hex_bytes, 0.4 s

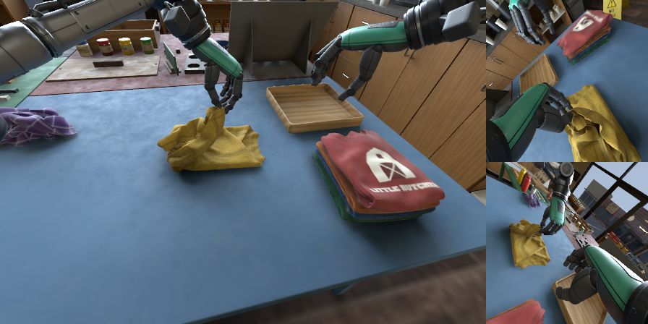R 184 183 404, -20 97 16, -78 -26 57, 46, tips 15 17 125, 21 77 126, 4 77 126, -13 77 122, -28 79 109. L -43 245 421, -14 99 -4, -97 -14 -18, 0, tips 15 -43 122, 21 -57 125, 4 -55 124, -13 -52 121, -28 -54 109. Base. Head -6 30. Camera 378, 2 71 70, 100 -3 0

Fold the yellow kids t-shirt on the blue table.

80080080080080080086A8008008008008008008008008008008008008008008007DFA326A38C97FB800FFF800800800800800800800800800800800800800800800800800800800800
